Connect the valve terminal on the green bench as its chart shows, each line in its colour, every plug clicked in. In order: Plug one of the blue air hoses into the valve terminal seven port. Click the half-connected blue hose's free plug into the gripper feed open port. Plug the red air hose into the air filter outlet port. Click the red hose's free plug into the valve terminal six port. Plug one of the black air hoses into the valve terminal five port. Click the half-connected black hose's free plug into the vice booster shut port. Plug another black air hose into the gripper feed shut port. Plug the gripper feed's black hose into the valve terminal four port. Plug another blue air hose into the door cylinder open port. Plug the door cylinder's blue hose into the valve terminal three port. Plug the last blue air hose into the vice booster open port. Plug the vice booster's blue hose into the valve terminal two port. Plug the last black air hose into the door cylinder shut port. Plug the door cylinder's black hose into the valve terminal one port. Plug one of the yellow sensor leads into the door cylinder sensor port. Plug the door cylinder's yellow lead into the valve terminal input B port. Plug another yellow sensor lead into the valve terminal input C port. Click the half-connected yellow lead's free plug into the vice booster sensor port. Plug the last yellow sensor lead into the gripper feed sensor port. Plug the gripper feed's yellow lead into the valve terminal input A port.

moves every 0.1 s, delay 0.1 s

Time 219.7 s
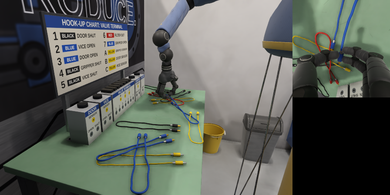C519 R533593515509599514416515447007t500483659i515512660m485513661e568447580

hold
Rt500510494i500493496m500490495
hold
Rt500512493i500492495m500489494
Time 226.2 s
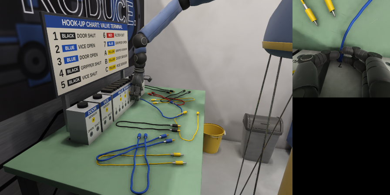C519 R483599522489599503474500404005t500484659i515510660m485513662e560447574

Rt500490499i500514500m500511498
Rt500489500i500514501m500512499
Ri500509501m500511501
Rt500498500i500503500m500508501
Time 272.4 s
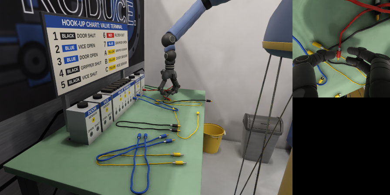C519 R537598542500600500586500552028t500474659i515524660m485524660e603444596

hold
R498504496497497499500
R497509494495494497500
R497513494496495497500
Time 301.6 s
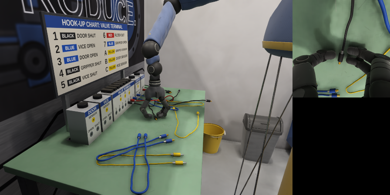C519 R511607471502600494596500528028t500474659i515525660m485525660e541456557

hold
hold
Rt500504500i500496501m500495500
hold
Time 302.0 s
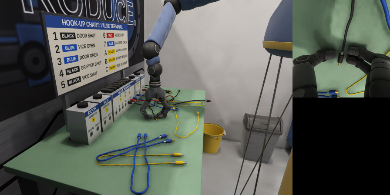C519 R511608471502600494596500528027t500475658i515524659m485524660e541457557

hold
Rt500503500i500497501m500495500
Ri500497501m500495500
Rt500503500i500497501m500495500
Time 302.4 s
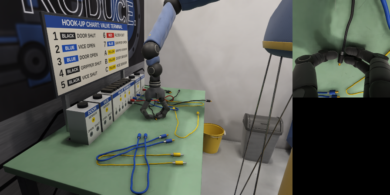C519 R511608471502600494596500528019t500478658i515520659m485519660e541457557

Rt500503500i500497501m500495500
Rt500503500i500497501m500495500
Rt500499500i500497501m500500501
Ri500497502m500501500
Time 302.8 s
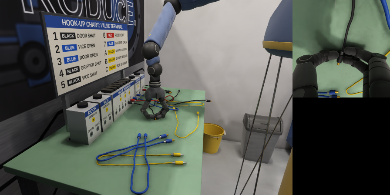C519 R511608471502600494596500528011t500481658i515517659m485514660e541457557

Ri500496501
Ri500496501
Ri500496501
Ri500496501
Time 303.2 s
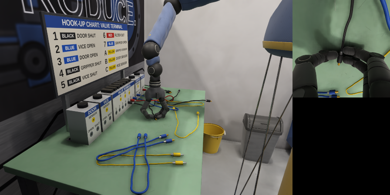C519 R511608471502600494596500528012t500480658i515513659m485515660e541457557

Ri500496501
Ri500496501
Ri500496501
Rt500505498i500498499m500497498
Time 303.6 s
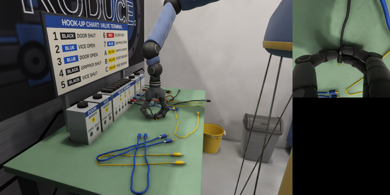C519 R511608471502600494596500528011t500479658i515510659m485515660e541457557

Rt500513494i500492496m500490495
Rt500521489i500486492m500484491
R501497499t500522487i500484491m500482490
R501493499
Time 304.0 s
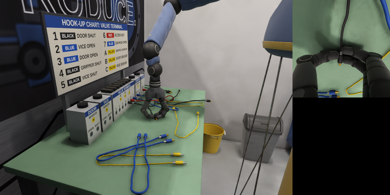C519 R511608471502600494596500528007t500483657i515510659m485514659e541457557

R501484499i500483490m500482490e502489505
R501473499t500517490i500485492m500484492
R501468498t500515491i500486493m500486493
R501469498
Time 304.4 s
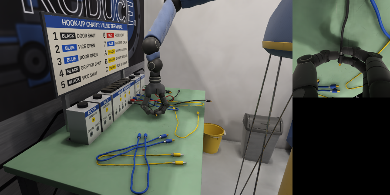C519 R511600471502600494596500528006t500484658i515510659m485514660e542453558

R501477499t500518489i500484491m500483491
Rt500520488i500483490m500482490
R501497499
Rt500517490i500485492m500485492
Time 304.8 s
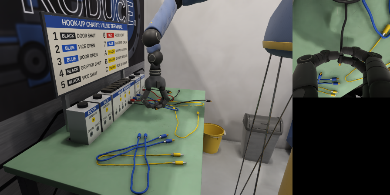C519 R511593471502600494596500528005t500484658i515510660m485514660e544448561

Rt500515492i500486493m500486493
R498494496500504500500
R492485492500513500500t500515491
R485478488500524501500e495493495
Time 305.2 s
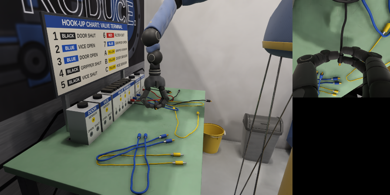C519 R510592470502600493597500523006t500483658i515510661m485514661e543448560

R479474484501535501500t500517490i500485491m500484491e491491492
R476473481501542500500t500520488i500483490m500482490e489496489
R477478481501545499500t500522486i500481488m500480489e487499486
R477483481501546500500e486502484
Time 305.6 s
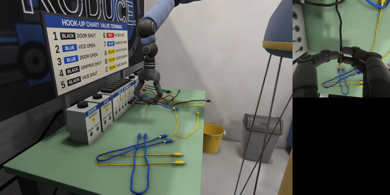C519 R502583465498600494598500480006t500484658i515510660m485514660e540445557

R475488481501547500500e485505482
R475493480501548499500m500480488e482508477
R473500479501549499500e481513474
R471505477500550500500e482516473
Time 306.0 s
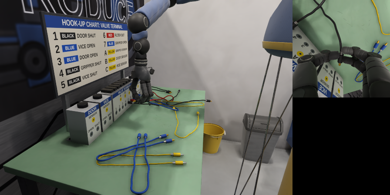C519 R491578458497600497562500422005t500484658i515510660m485514661e533446549

R471514478500550500500e482521470
R472520479500547500500e484525470
R475524482500537500500e487525473
R479526488500525500500
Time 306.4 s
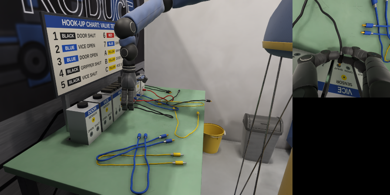C519 R477585448498600500488500401005t500484658i515509660m485514661e525454537

R482530494500513501500
R483531499
R484524504
R485512504
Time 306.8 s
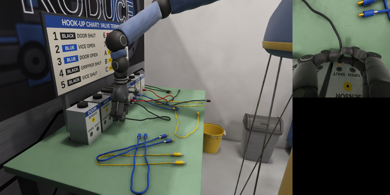C519 R469597446499600501472500404003t500484658i515508660m485513660e522463528

R492503503
Rt500520487i500483490m500481489
Rt500517489i500485492m500484491
Rt500516490i500487492m500485492
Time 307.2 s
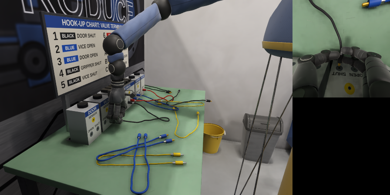C519 R465600447498600500472500404003t500484658i515508660m485513660e521465527

Ri500487492
hold
hold
R499496500500497500500
R497494500500495500500
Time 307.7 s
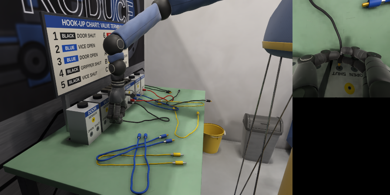C519 R465600447498600500473500404004t500484658i515508660m485513661e522465527

R497495500
R498499500t500518489i500485491m500483491
R499501500t500516490i500486492m500485492
R498501500
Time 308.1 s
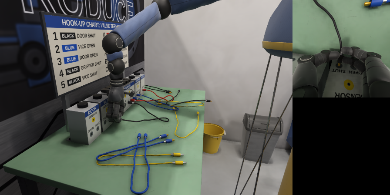C519 R464599448498600500477500403004t500484658i515508660m485513661e521464527

R498500500
R498498500
R497498500
R496498501e496498494
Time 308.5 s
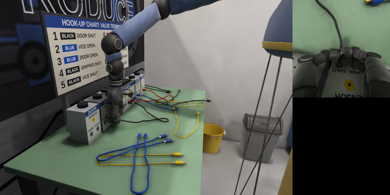C519 R462600448498600500477500403004t500484659i515509660m485513661e521465526

Rt500518488i500484490m500483490e497497496
R497498500t500520487i500483489m500481489
Rt500522485i500481488m500480488
hold
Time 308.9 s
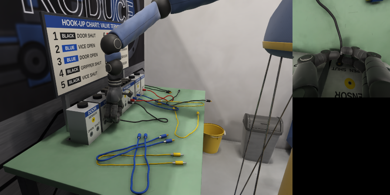C519 R461600448498600500477500403004t500484659i515508660m485513661e520464526

hold
R497498501
R494498502
R491498502
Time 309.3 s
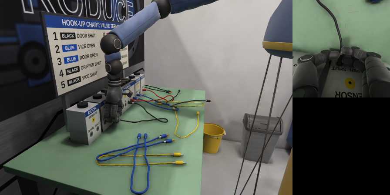C519 R461600448498600500477500403004t500484659i515508660m485513661e520464526

R490498502
R489498503
R488498503
R488498503
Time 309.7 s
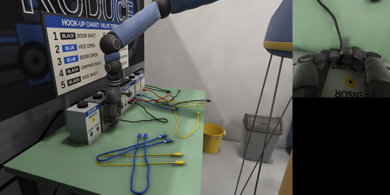C519 R460600449498600500477500403004t500484659i515508660m485513661e520464525

R492499502
R496499501
R499499500
R500499499
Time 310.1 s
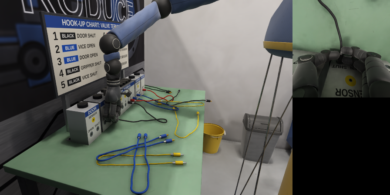C519 R460600449497600500477500403004t500484659i515508660m485513661e520464525

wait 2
Rt500520487i500484490m500483489
Rt500509494i500497495m500494494
Rt500495500i500511499m500507498
Rt500490502i500515500m500511499
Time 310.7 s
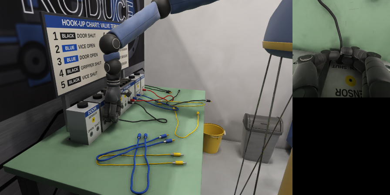C519 R460600449497600500477500403004t500484658i515509660m485513661e520464525

Rt500489502i500515501m500512500
Rt500491500i500509501m500508501
Rt500497499i500503500m500503500
Rt500500499
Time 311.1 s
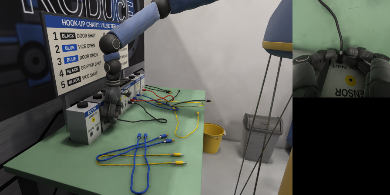C519 R459600449497600500477499403028t500474660i515524660m485524660e520464526

Rt500502500m500499500
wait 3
R502492499
R504482498
R511473503500501499500
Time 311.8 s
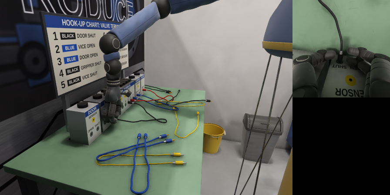C519 R459600449497600500477499403027t500475659i515525660m485524660e520463526

R522469512500503499500
R532474527500507499500
R538487543500510499500e528492546
R541497554500513499500e535495551
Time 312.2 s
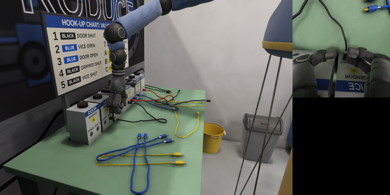C519 R467588454497600500472500404027t500475659i515525660m485524660e525458536

R541500556500515499500e539496551
R541500555500516499500
R541499555500517499500
R541499556500518499500
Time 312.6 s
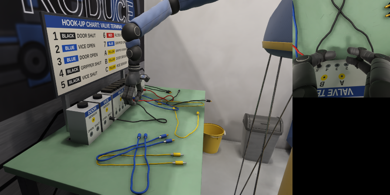C519 R484587477498600500453499412027t500475659i515525660m485524660e542456558

R541499556500519499500e550494544
R541499556500519500500
R541498555500520500500
R541498555500520499500
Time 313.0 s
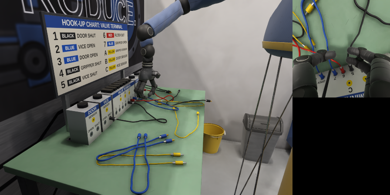C519 R502588501498600500430499428027t500475659i515525660m485524660e564454576

R541499556500521499500
R540499555500521499500e557489529
R541499556500520500500e559487526
R541499556500519500500e560487523
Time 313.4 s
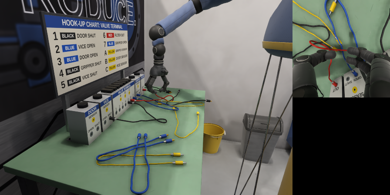C519 R519588525499600500412500453027t500475659i515525660m485524660e589450590

R541499556500520500500
R542498556500519500500
R541498555500518500500
R541499556500517499500
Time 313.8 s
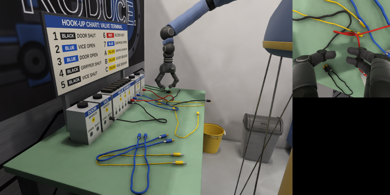C519 R536588549499600500402499479027t500475659i515525660m485524660e615444599

R541499556500516500500
R540500554500514500500
R539502552500512500500e543488501
R533507545501509500500e532493500
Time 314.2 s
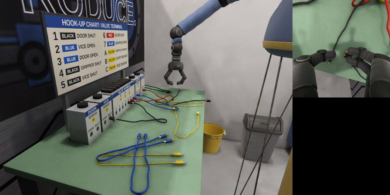C519 R553588572500600500400500503027t500475659i515525660m485524660e637438602

R526514533501506500500
R516518521500503500500
R509519510
R503513502
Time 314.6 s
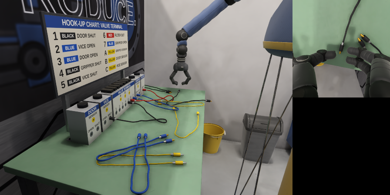C519 R564594587500600500401500513027t500475659i515525660m485524660e646436602

R501505499
hold
hold
R501498499
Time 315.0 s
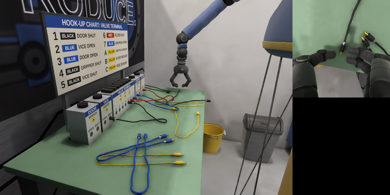C519 R565598588500600499401500513027t500475659i515525660m485524660e644437602

R499502497502502500500
R497508493505504500500
R496514490506505499500
R497518490504503499500
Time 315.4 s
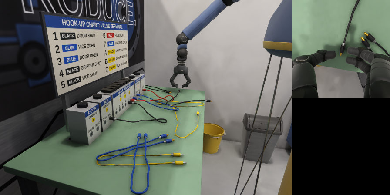C519 R564600587500600503401500515027t500475659i515525660m485524660e642438602

R499518493502501500500
R501514497
R501508498
hold
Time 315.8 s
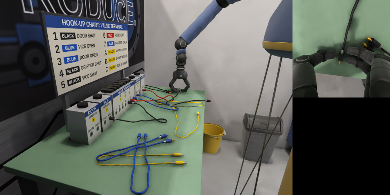C519 R563607585501600506402500518027t500475659i515525660m485524660e634441601

Ri500500501
hold
hold
Rt500505500i500496501m500495500
hold
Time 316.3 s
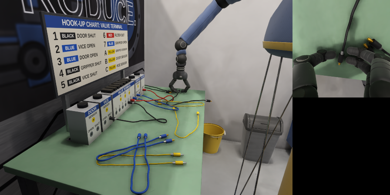C519 R563608585501600506402500518027t500475659i515524659m485524660e633441601

Ri500496501
Rt500503500i500496501m500495500
Rt500503500i500496501
Ri500496501m500495501
